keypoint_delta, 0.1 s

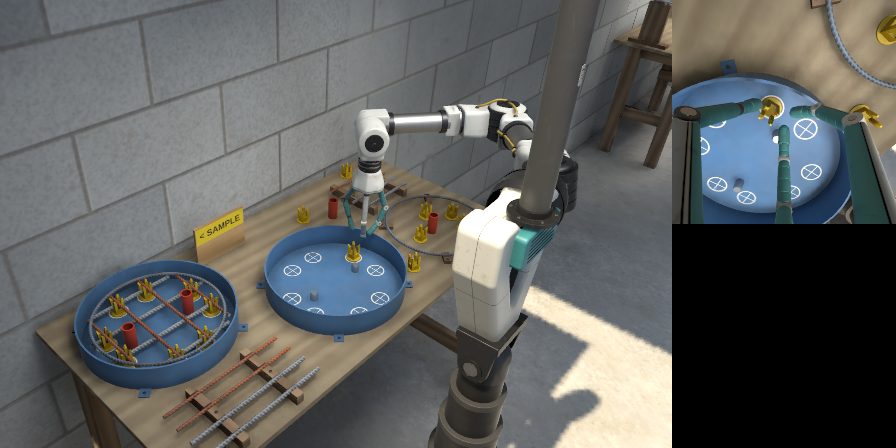R 111 989 1371, -1 100 0, 80 0 -61, 34, tips 0 -38 199, 13 7 199, -14 8 199. Base. Camera 1073, 2 57 82, 100 -4 0

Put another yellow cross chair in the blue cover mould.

R539476539500501486505500513t500500500i501501500m500500500 B500500500
